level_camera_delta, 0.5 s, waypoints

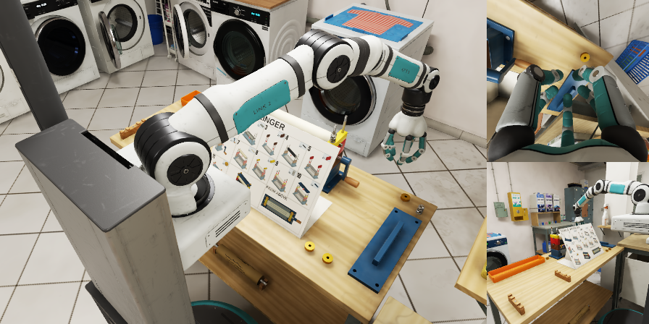R 483 713 822, -1 99 -16, 38 -14 -91, 36, tips 0 -26 147, 25 -8 147, 15 21 147, -16 21 147, -25 -8 146. Base. Camera 879, 0 67 75, 100 1 0

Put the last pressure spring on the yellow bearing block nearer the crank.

R581606409518490488501t500500500i500500499m500500500r500500500l500500500 B500500500
